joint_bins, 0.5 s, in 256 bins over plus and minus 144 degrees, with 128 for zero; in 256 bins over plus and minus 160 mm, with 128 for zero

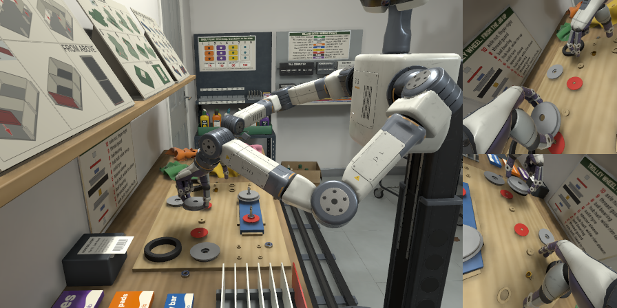R joints 65 51 -83 95 66 -43 13, 588 -199 63, -1 0 -100, 81 58 -1, 92, tips 15 -7 124, 24 100 126, 6 100 125, -10 40 66, -21 39 59. L joints 44 17 -35 84 41 -76 -5, 639 74 108, 0 0 -100, -77 64 0, 65, tips 15 -8 125, 24 -87 125, 6 -88 125, -10 -42 56, -22 -42 51. Torso joints 759. Base. Camera 550 966 522, -2 -96 -29, -100 3 -2

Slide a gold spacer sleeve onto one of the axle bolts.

128 128 128 128 128 128 128 246 128 128 128 128 128 128 128 128 128 128 128 128 128 128 128 117 133 127 150 124 122 138 133 128 128 128 128 128 128 128 128 128 127 127 127 128 128 128 128 128 128 128
